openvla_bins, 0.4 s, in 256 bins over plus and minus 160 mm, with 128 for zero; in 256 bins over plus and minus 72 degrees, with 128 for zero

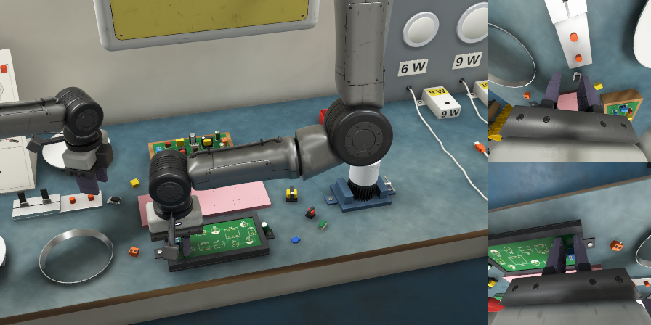R -125 159 1142, 1 77 64, -97 15 -17, 17. L -306 39 1225, 1 77 64, 24 -62 75, 30. Base. Camera 1703, 0 -77 -64

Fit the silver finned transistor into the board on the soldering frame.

128 114 116 126 136 135 46 145 131 136 128 128 128 82 128 128 128
